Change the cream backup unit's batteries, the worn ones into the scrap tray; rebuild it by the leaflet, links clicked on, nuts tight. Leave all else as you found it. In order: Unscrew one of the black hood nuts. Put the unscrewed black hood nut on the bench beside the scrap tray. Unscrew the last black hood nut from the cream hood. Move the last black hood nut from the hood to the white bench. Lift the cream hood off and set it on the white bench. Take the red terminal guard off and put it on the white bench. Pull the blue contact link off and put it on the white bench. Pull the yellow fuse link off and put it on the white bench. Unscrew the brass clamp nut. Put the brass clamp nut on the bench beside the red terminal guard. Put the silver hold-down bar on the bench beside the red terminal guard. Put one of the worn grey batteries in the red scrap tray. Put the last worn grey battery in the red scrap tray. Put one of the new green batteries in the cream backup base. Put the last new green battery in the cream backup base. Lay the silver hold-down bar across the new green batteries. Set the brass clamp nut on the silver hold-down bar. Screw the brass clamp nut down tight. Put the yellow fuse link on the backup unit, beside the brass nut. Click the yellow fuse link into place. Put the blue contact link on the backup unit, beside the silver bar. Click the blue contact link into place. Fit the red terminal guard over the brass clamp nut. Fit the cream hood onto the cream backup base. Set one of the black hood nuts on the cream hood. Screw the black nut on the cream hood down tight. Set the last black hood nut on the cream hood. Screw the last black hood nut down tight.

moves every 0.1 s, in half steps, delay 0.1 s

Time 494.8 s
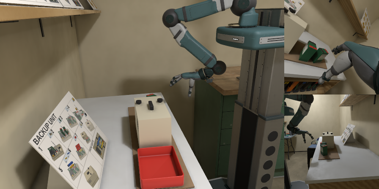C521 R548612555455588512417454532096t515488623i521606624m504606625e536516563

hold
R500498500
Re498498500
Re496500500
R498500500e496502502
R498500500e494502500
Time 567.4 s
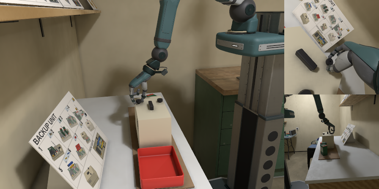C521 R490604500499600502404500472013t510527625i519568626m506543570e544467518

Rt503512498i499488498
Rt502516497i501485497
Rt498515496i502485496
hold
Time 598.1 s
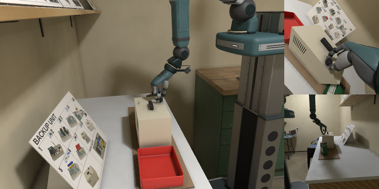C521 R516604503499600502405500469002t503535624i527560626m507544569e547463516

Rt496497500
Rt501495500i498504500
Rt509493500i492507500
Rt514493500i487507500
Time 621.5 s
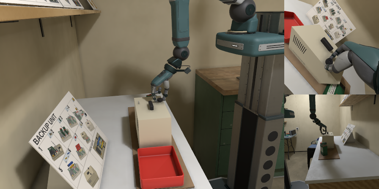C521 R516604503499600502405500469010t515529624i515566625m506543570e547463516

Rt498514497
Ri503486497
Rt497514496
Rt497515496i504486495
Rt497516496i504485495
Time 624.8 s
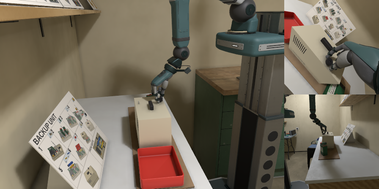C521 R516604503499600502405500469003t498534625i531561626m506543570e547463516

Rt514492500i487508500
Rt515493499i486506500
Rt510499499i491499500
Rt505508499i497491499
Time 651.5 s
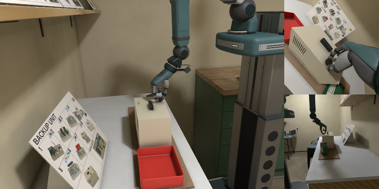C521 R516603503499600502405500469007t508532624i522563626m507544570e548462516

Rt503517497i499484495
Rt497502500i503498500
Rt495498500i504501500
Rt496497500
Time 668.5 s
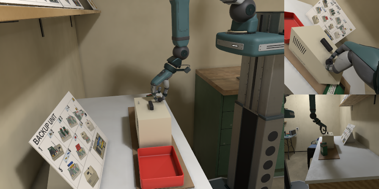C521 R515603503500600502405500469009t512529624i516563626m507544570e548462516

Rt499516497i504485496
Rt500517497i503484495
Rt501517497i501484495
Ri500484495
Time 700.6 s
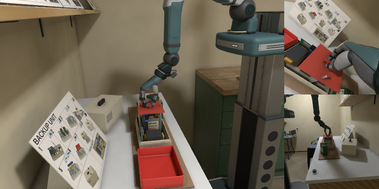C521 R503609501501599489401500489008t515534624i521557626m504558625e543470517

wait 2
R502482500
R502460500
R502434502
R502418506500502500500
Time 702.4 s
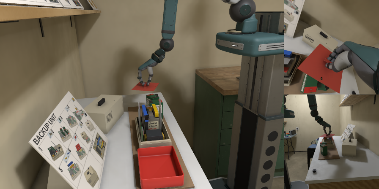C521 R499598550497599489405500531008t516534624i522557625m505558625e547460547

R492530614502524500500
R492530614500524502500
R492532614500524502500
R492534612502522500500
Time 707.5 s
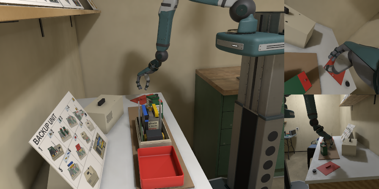C521 R494616584493599490416499554026t515527624i521568626m505568625e543479568

R503460382498478500500
R503460382498476500500
R503460380498476500500
R503460380498476500500
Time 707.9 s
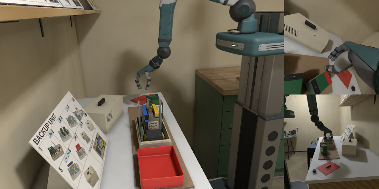C521 R495608561494599489408499540026t515527624i521568626m505568625e543470555

R503460382498476500500
R503460382498476500500
R503462380498474500500
R503464378498474500500
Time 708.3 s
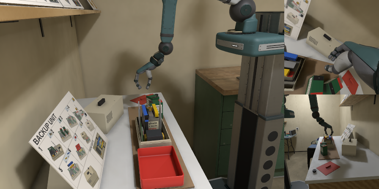C521 R496600538496599487403499524026t515527624i521568626m505568625e545462541

R503472376498474500500
R503480376498474500500
R503494376498474500500
R505512380498476500500
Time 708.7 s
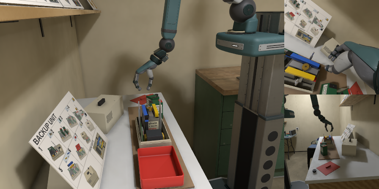C521 R497594514498599486400499505026t515527624i521568626m505568625e549457527

R506544398498480500500
R504566422498484500500
R503566452
R502550478
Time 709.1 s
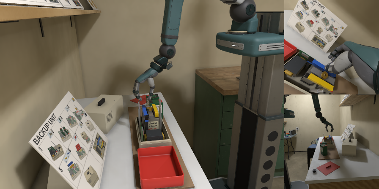C521 R498601494501599485400499490026t515527624i521568626m505568625e547464515

R502528494498500502500
hold
hold
hold
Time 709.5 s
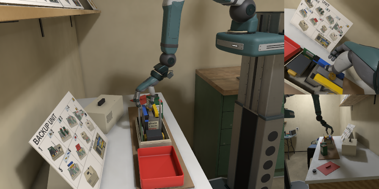C521 R498608491500599484401498489026t515527624i521568626m505568625e544471512

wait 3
R498514500
R496528502
R496536502
R498534502
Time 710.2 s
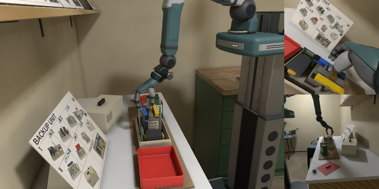C521 R498610491500599484401498489026t515527624i521568626m505568625e543473512

R500520500
hold
hold
hold
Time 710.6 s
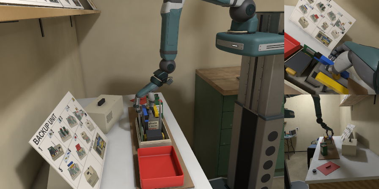C521 R498615491500599484401498489026t515527624i521568626m505568625e541477512

Rt500504501i500494500m500495500
hold
Rt500499500i500494500m500495500
Ri500494500m500495500
Ri500499500m500495500
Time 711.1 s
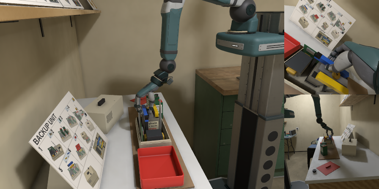C521 R498615491500599484401498489020t515528625i521563626m505563625e541477512

Rm499495500
Rt501507499i499495498m500499499
Rt501516496i499489496m500497497
Rt502524492i499483494m500493496
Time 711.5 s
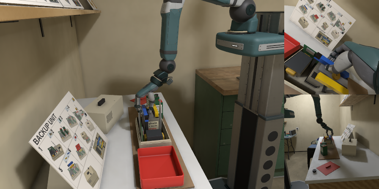C521 R497615491500599484401498489015t515530624i521560625m504560626e541477512

Rt502521492i499483493
Rt502521492i499483493m500492497
hold
Ri499482493
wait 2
R502494502
R502488502
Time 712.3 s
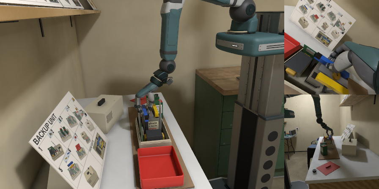C521 R497615491500599484401498489010t515534623i520559625m504559625e541477512

R502482502
R502476502
R500478500
R498484500
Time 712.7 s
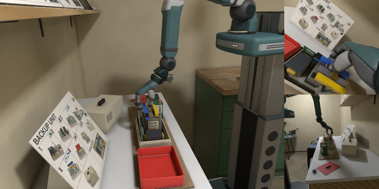C521 R498612492500599484401498489010t515533623i520558625m504559625e542475512

R498484500
R500486500
hold
hold
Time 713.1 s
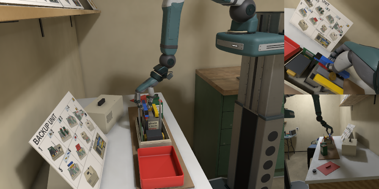C521 R498609491500599484401498489010t515533623i520558625m504559625e543472513

hold
R500482500t502519493i500484493m501494497
R500462500t502517494i500485494
R498436496502498500500t501515495i500486495m501495498
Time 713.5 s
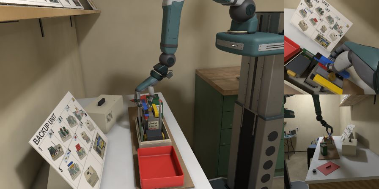C521 R497606491500599484401498489010t515533623i521558625m504559625e544470513

R494420490t501514495i499488495
R481420472500496500500m500496498
R471438455500494500500t502513496i499489496
R459482435500490500500
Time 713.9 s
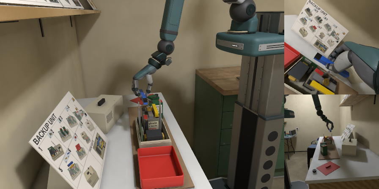C521 R495592488500599484401498487011t515532623i520558625m504559625e551459514

R450522423500488500500i500490496
R450552421500488498500
R452562423500490500500t502513496m500497499
R456568427500492500500
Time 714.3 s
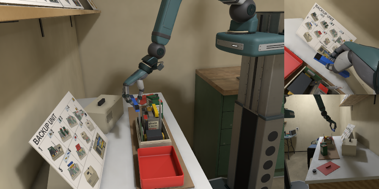C521 R486597473503599485402500479011t515532623i521557625m504559625e549465508

R459574433498492502500
R463580439498494502500
R467588447500494502500
R471594455500494502500
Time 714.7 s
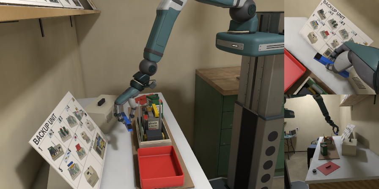C521 R477612459504599485403499474011t515532623i521558625m504559625e544483500

R477600464
R486600478
R492594488
R496572494498500502500
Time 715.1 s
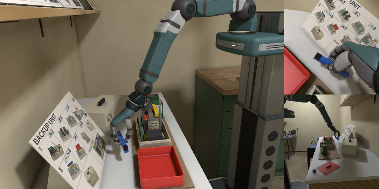C521 R473632453504599485404500471011t515532623i521558625m504559625e541505496

R500550498
R500524500
R500510502
hold
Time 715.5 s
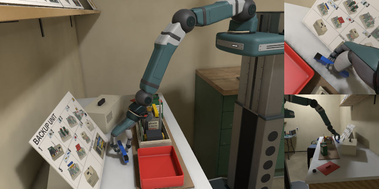C521 R473640452503599484404499471011t515532623i521558625m504559625e541516496

hold
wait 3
R500508500
R500516500
R500520500
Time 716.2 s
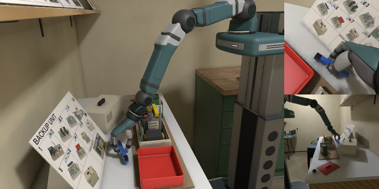C521 R473641452503599484404498471011t515532623i521558625m504559625e541517496

R498516500
R500510502
R500504502
hold
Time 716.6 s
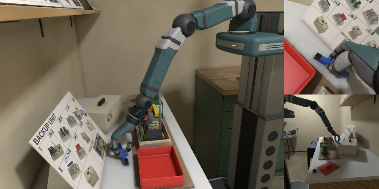C521 R473644452503599484404498471011t515532623i521558625m504559625e542521496

hold
Rt501506498i500495498m500498499
Rt499500500i500499500m500499500
Rt500498500i500502500m500502500
Rt500496500i500504500m500505500
Rt500496500i500504500m500505500
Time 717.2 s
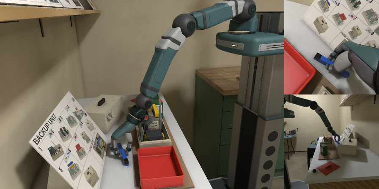C521 R473644452503599484404498472015t515530623i521559625m504560625e542521496

Rt500498500
Ri500505500m500503500
Rt500500501m500503500
Rt500499501
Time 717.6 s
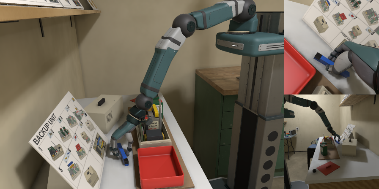C521 R473645452503599484404498472023t515527623i521565625m504566625e542521496

Ri500502500
hold
hold
R500482500
R500460500
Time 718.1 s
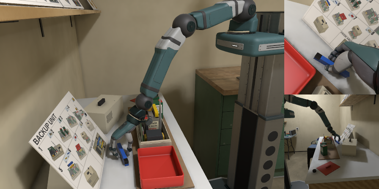C521 R473644452503599484404499472026t514526624i521567625m504567625e542521496

R502430504
R506410510
R515396524502500500500
R525398537502502502500
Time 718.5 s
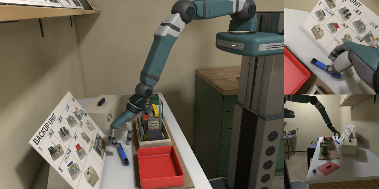C521 R473629454502599484404498472026t514526624i521567625m504567625e541507496

R535406555
R541418567502504502500
R548430577502504504500
R552440583504504504500
